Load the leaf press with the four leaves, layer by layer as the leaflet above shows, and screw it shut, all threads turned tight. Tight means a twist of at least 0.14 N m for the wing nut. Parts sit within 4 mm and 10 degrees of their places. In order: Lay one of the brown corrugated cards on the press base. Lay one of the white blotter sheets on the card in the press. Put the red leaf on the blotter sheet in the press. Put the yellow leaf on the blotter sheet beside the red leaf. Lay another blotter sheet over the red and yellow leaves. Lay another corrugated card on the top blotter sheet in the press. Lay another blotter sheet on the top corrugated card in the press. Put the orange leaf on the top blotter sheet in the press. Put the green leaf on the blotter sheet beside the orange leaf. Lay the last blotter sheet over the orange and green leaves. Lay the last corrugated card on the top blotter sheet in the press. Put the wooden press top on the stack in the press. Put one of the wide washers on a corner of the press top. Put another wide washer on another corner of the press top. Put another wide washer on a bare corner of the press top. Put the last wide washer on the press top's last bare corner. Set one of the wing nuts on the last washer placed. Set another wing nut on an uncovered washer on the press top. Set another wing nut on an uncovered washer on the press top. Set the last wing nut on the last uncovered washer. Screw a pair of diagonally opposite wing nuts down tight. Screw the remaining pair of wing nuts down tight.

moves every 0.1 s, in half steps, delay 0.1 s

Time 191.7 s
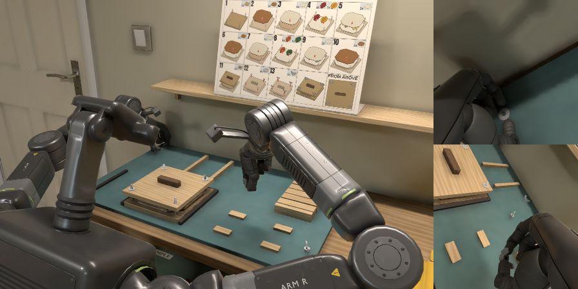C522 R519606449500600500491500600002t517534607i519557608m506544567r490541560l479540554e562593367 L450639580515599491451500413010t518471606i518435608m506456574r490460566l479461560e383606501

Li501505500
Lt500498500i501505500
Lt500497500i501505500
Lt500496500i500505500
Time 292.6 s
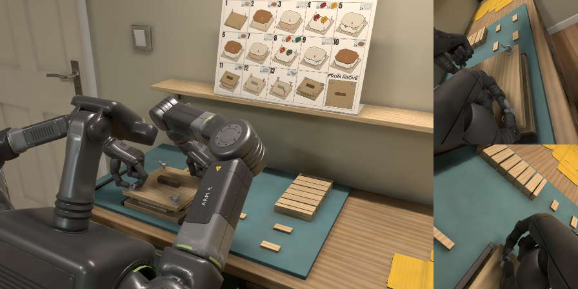C522 R492625497496599517595509470001t511535607i520558607m507544563r490543556l478542551e512574430 L444626484511599491403513521002t522465606i519441610m506455562r490458556l478458551e342603488

L503496494503532498500
L502496492503538498500
L502496492503540498500
L502496492503540498500e530502517
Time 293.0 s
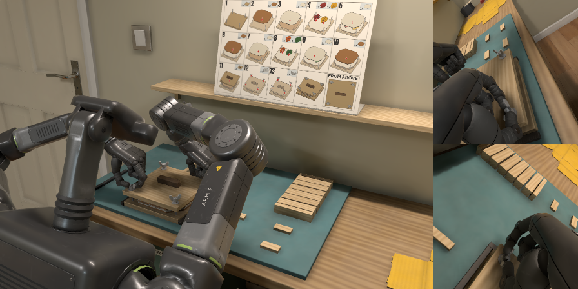C522 R492625497496599517595509470001t511535607i520558607m507544563r490543556l478542551e512574430 L444626484512599491410514542001t526464606i519441610m506455562r490458556l478458551e346605491

R501498497500500500500 L500498496500494500500
hold
hold
hold
